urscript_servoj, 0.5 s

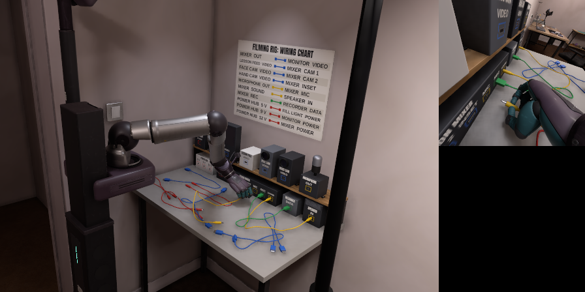R joints 34 82 44 86 -120 66 167, 627 -146 21, 39 0 -92, 0 -100 0, 0, tips 18 38 106, 19 56 108, 7 44 63, -10 41 57, -20 38 54. Torso joints 789. Base. Camera -594 -1186 858, 66 67 -34, 72 -69 5
servoj([0.6018, 1.4277, 0.7592, 1.5010, -2.0968, 1.1590, 2.9105])
rq_move(255)
set_thumb([0.018, 0.038, 0.106])
set_index([0.019, 0.056, 0.108])
set_middle([0.007, 0.044, 0.063])
set_ring([-0.010, 0.041, 0.057])
set_little([-0.020, 0.038, 0.054])
set_torso([0.789])
set_base([0.000, 0.000, 0.0000])

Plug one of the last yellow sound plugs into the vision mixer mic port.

servoj([0.5810, 1.4435, 0.7613, 1.4436, -2.0804, 1.1477, 2.8779])
rq_move(254)
set_thumb([0.022, 0.063, 0.085])
set_index([0.025, 0.030, 0.086])
set_middle([0.007, 0.045, 0.063])
set_base([0.000, 0.000, -0.0002])
